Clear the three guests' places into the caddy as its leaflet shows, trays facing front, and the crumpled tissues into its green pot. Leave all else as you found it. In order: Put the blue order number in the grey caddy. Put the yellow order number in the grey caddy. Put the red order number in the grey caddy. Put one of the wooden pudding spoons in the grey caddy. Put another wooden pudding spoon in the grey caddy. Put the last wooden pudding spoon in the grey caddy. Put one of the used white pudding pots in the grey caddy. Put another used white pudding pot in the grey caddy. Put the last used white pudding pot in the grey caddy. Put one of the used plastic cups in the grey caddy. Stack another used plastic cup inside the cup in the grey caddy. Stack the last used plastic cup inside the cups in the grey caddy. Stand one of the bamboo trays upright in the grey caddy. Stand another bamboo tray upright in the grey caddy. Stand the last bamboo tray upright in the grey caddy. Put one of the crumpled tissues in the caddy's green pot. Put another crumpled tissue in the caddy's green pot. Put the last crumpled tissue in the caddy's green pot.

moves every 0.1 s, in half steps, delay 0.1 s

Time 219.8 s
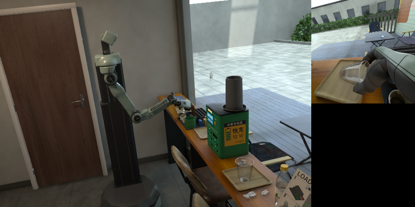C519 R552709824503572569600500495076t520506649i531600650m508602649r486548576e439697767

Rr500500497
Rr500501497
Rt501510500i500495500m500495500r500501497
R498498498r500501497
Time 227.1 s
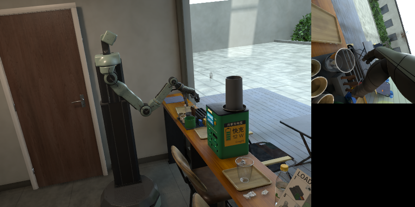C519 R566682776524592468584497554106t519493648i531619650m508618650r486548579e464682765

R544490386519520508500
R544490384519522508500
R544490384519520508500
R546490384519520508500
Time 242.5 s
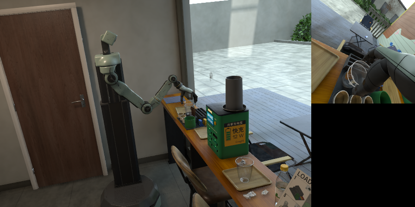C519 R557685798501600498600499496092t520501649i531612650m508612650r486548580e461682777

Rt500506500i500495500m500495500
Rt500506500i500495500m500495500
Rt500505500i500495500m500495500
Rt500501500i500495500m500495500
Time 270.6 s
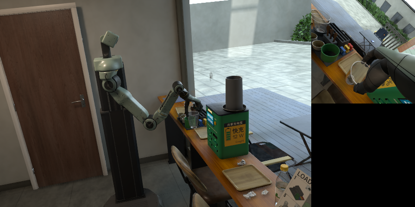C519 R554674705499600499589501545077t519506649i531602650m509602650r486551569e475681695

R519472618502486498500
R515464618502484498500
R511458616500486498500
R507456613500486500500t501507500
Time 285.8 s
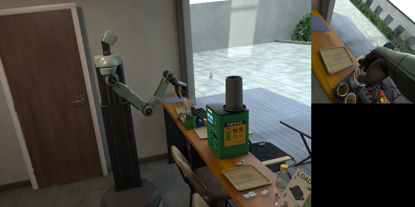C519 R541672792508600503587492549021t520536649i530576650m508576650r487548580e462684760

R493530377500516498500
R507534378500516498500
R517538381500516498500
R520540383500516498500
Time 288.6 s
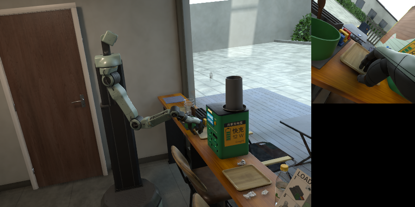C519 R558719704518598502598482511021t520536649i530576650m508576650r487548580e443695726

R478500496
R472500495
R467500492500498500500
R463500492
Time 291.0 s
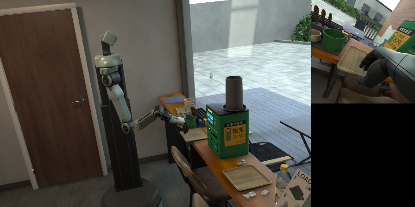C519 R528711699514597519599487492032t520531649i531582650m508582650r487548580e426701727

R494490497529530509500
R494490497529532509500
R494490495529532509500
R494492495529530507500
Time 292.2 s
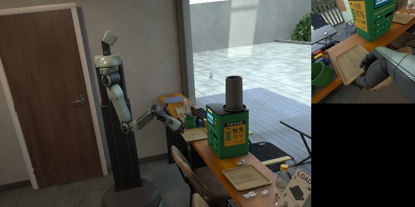C519 R523705700530571563566532432032t520531649i531582650m508582650r487548580e424702727

R488500497525532509500
R486502497525534507500
R486502497525534507500
R486506499525534509500
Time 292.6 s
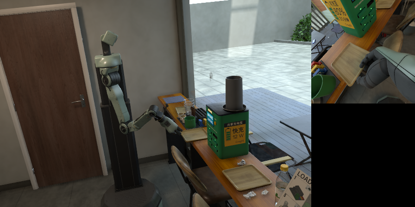C519 R521705699544560567545550426032t520531649i531582650m508582650r487548580e421703729

R490510499525534509500
R492514499525534507500
R494516497525534507500
R494516497525534509500
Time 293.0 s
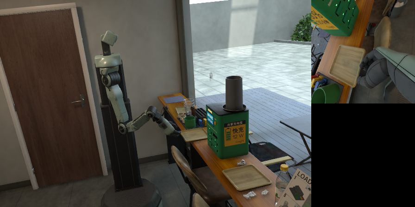C519 R520708699560549563518569430032t520531649i531582650m508582650r487548580e417703731

R494518499525534509500
R496518502525534507500
R498518502523534506500
R498518500523534508500
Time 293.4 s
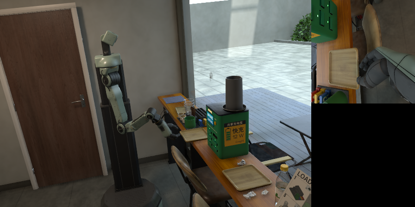C519 R519711698572542556499580441032t520531649i531582650m508582650r487548580e415704734

R496518500523536508500
R496520502523536506500
R498520502523536506500
R500518502523536508500
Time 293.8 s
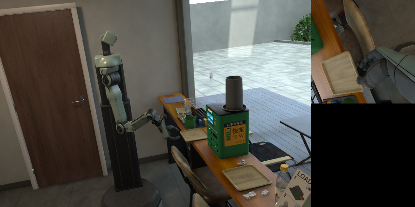C519 R519716698585537539478590462032t520531649i531582650m508582650r487548580e412705736

R500518502521536508500
R500518502519532506500
R500516502517530506500
R502514502515526506500
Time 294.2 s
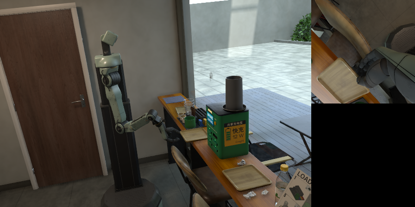C519 R520719697590537522467593483032t520531649i531582650m508582650r487548580e411705737

R504514502514522503500
R508512503512518503500
R508510503508512503500
R506506501504506502500
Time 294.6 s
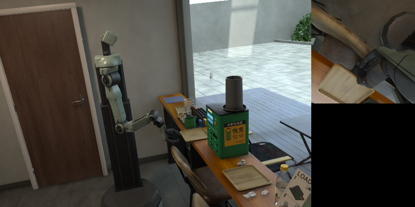C519 R521722698592537514463593494032t520531649i531582650m508582650r487548580e411705738

hold
hold
hold
R512500503
R524500505
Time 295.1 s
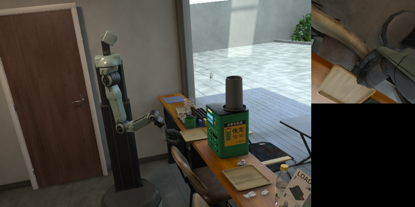C519 R522722698592538514463593494032t520531649i531582650m508582650r487548580e413705737

R532500505
R534502506
R530502505
R524502505
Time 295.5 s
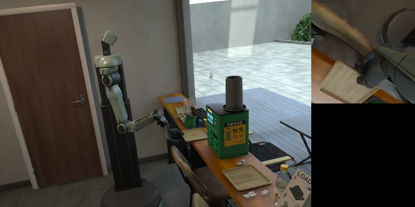C519 R529723699592538514463593494032t520531649i531582650m508582650r487548580e417704735

R520502504
R514504503
R506504501
hold
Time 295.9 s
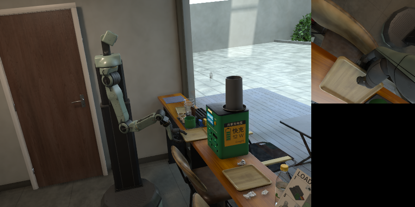C519 R533723700592538514463593494032t520531649i531582650m508582650r487548580e419704735

R500500500
hold
Rt500503500i500498500m500498500
Rt500506500i500495500m500495500
Ri500495500
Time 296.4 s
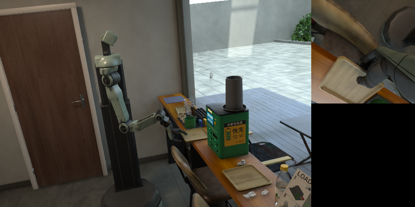C519 R533723700592538514463593494025t520534649i531578650m508579650r487548580e419704735

Rt500505500i500495500m500495500
Rt500504500i500495500m500495500
Rt500504500i500495500m500495500
Rt500504500i500495500m500495500
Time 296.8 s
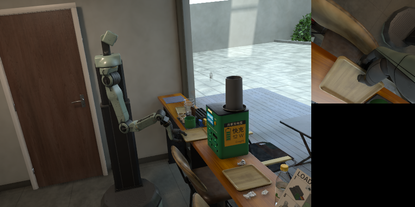C519 R533723700592538514463593494014t520540649i531572650m508573650r487548580e419704735

Rt500504500i500494500m500495500
Rt500504500i500494500m500495500
Rt499504500i500494500m500495500
Rt499502500i500499500m500498500
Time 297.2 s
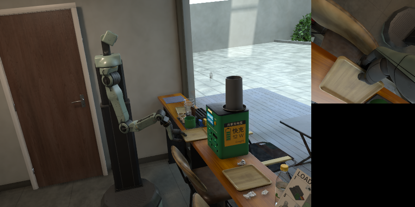C519 R533724700592538514463593494006t520543649i531568651m508568650r487548580e419704735

Rt501509497i499495498m500496498r500500499
Rt502518493i498491496m499492496r500500496
Rt503525490i497487495m499489494
Rt503523491i497487495r500500496
Rt503523491i497486495m499488494r500500497
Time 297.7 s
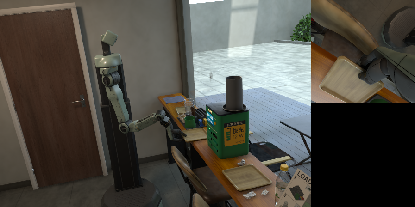C519 R533723700592538514463593494002t520545648i530567650m508567650r487549576e419704735

Rr500500497
Rr500501497
hold
R500496500r500501497
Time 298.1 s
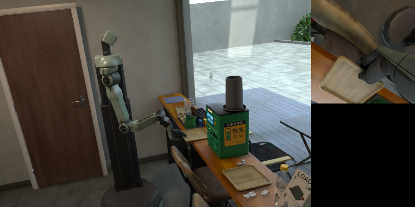C519 R533723700592538514463593494002t520545648i530566650m508567650r487549572e419704735

R500482500
R500464500r500501497
R504450500498498498500
R508438501496494498500
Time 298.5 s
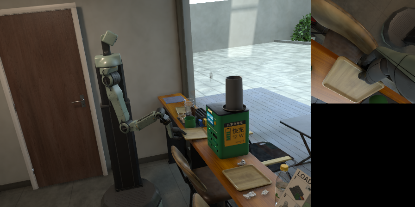C519 R533715700592537514463593493002t520545648i530566650m508566649r487551568e422703733

R518428504494488497500r500501499
R530422505490482495500
R539412508487478493500
R543404511485476490500
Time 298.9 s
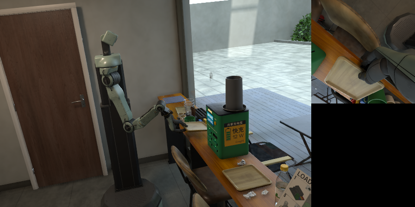C519 R540696702590536524468593480002t520545648i530566650m508566649r486551568e432700729

R547398515481470490500
R548396523477466490500
R545402533475466487500
R538414540475466487500
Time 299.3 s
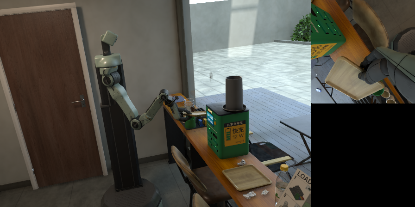C519 R549677707586535538481590460002t520545648i530566650m508566649r486551568e448692724

R531428546475464489500
R527438549475464489500
R527448551475466489500
R525456551473466489500
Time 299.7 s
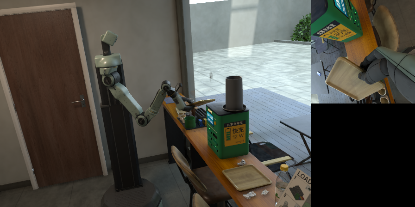C519 R555663719575539553501580440002t520545648i530566650m508566649r486551568e459686725

R525460549473466489500
R525460549473466491500
R525462549473468491500
R525464551473468491500
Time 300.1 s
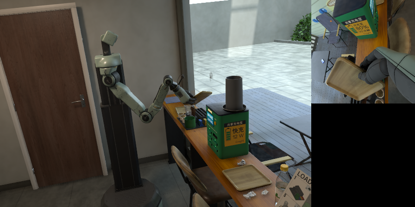C519 R561654732561549562526562426002t520545648i530566650m508566649r486551568e466681729

R525464551473466491500
R525464551473468491500
R525466551473468491500
R523468551473468491500
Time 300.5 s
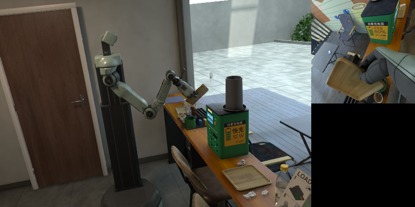C519 R566647743548560564549543424002t520545648i530566650m508566649r486551568e474676734

R523468551473468489500
R523468551471468489500
R523468553471468491500
R523468553471470491500
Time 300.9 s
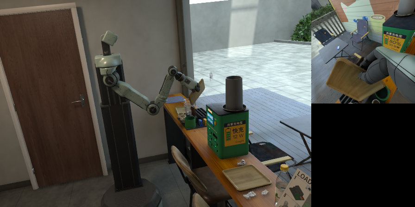C519 R571641755536572560569522431002t520545648i530566650m508566649r486551568e480669740

R523470551471470491500
R521472550471470491500
R519472548471470489500
R519474548471470489500m499490496
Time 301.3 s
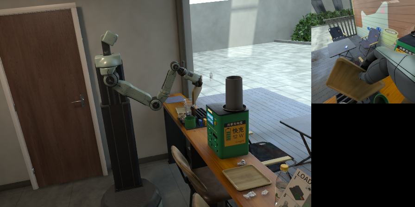C519 R576636765529583549585502447002t520545648i530566650m508566649r486551568e485663747

R519474548471470491500
R519476548471470491500
R517480544471470489500
R516482542471470489500
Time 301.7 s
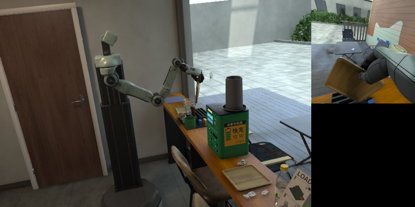C519 R580631775525591534594486470002t519545648i530566650m508566650r486551568e488657754

R514484540471470491500
R510486535471472491500
R509492531475476491500
R507496525477478492500
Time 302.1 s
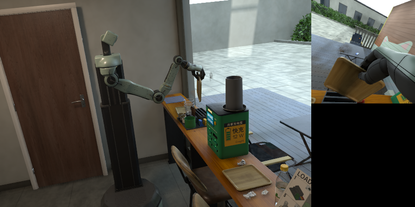C519 R583630782524595520597477492002t519545648i530566650m508566650r486551568e490653759

R508498523479480492500
R506498519483482492500
R504500517485484494500
R503502514486488495500
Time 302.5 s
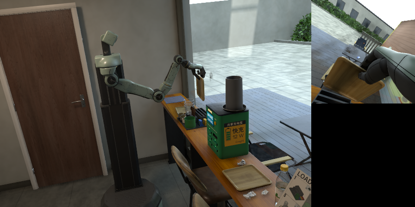C519 R585630786528596508595472512002t520545648i530566650m508566650r486551568e490652762

R501506512490490495500
R501508508494492497500
hold
R500500500
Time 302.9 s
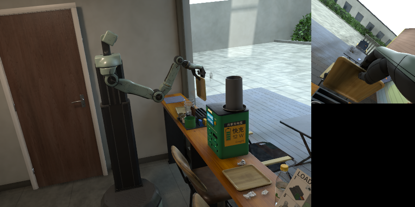C519 R585631787529596506594471517002t520545648i530566650m508566650r486551568e489653763

hold
hold
R510506501
R522518504502502498500
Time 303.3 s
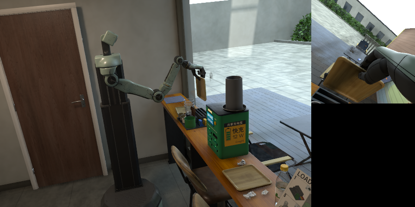C519 R587633788529595506594470517002t520545648i530566650m508566650r486551568e489653763

R520534504
R512548501502500498500m499489494
R504558500
R498564500
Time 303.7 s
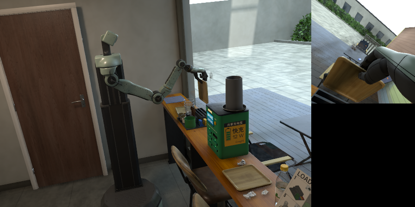C519 R589644788530595507594470516002t520545648i530566650m508566650r486551568e486659762

R498562500
R500556500
R500548500
R498542500
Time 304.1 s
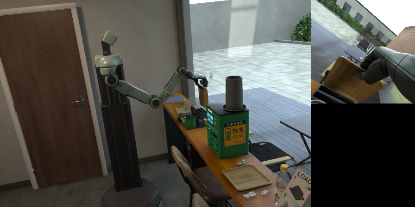C519 R590656788530595507594469516002t520545648i530566650m508566650r486551568e481666761

R498532500
R498522500
R498512500
hold
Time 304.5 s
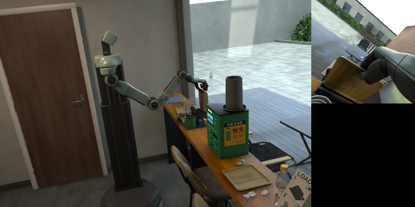C519 R589662788530595507594469516002t520545648i530566650m508566650r486551568e478669760

hold
hold
hold
R500500500
R502504500
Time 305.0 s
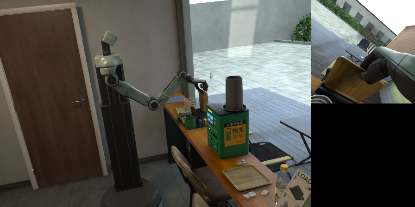C519 R590662788530595507594469516002t520545648i530566650m508566650r486551568e478669760

R500506500
R498506500
R496502500
R492498497
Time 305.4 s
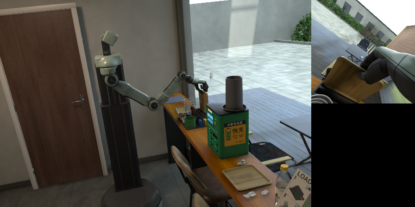C519 R589663788530595507594469516002t520545648i530566650m508566650r486551568e478670760

R492498497
R494500499
R498504500
R500506500
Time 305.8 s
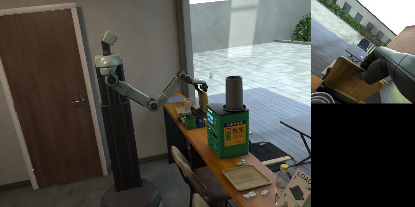C519 R588664788530595507594469516002t520545648i530566650m508566650r486551568e477671760

R500504500
hold
hold
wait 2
R502510500
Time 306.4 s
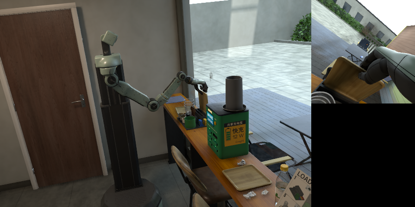C519 R589664788530595507594469516002t520545648i530566650m508566650r486551568e477671760

R504522500502500502500
R502526500
R500524500
R498524500
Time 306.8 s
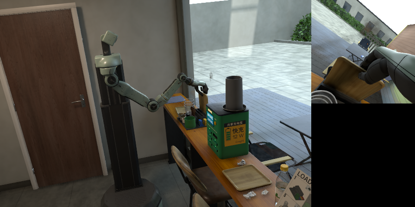C519 R589669788529595508594470516002t520545648i530566650m508566650r486551568e475673759

R498524500
R498524500
R498524500
R500512500
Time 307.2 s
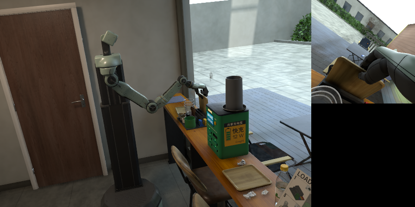C519 R589676788529595508594470516002t520545648i530566650m508566650r486551568e473675759

hold
R498498500
hold
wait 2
Rt501512496i499493497m499494497
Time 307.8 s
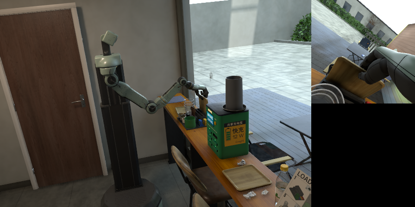C519 R589676788529595508594470516002t520545648i530566650m508566650r486551568e473675759

Rt500499500i500499500m500499500
Ri500501500m500501500
hold
Rt500501500i500501500m500501500
Rt500500499i500501500m500501500
Rt500496500i500506500m500505500r500500501
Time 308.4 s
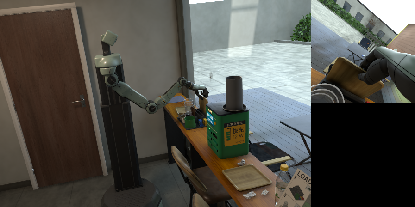C519 R589676788529595508594470516007t519542649i530568651m508568650r486551568e473675759

Rt500493499i500508499m500507499r500498505
Rt500494500i500506499r500499506
Rt500498500m500502500r500499506
Rt500501501r500499506
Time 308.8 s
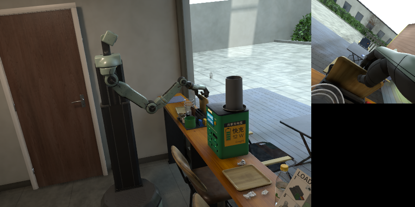C519 R589676788529595508594470516020t519536648i530575650m508575649r487550574e473675759

Rr500499505
Rr500499504
hold
hold
R500496500
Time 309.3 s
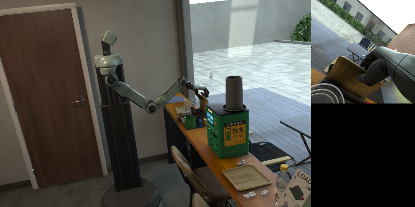C519 R589676788529595508594470516018t519538649i530575650m508575650r487549579e473675759

R502490500
R506482501
R506480501
R508476501
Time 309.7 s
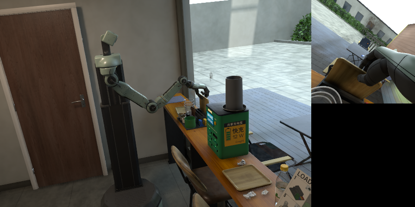C519 R590672788529595508594470516018t519538649i530575650m508575650r487549579e475673759

R510474501
R506470501
R502468500
R500480500
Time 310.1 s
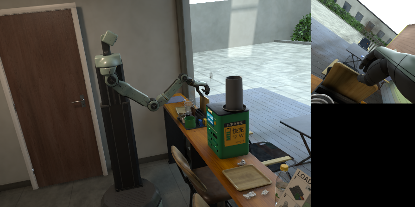C519 R592666789529595508594470516018t519538649i530575650m508575650r487549579e478670760

hold
hold
R490490501t500498500i500501500m500502500
R476484503
